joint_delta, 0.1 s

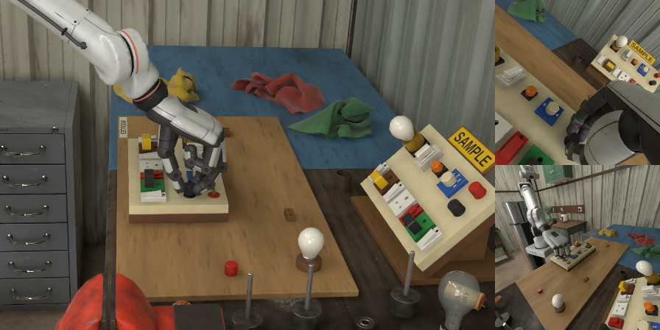R joints 36 0 120 25 36 -62, 530 -234 80, 0 1 -100, 99 -13 -1, 10, tips 21 49 176, 34 82 178, 8 81 178, -14 58 84, -30 58 76. Torso joints 329. Base. Camera 56 -1556 755, 37 83 -41, 92 -38 6

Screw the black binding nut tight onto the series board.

R474480521418437689490t502517494i498493497m500492496r500501497l500501498 B500500500
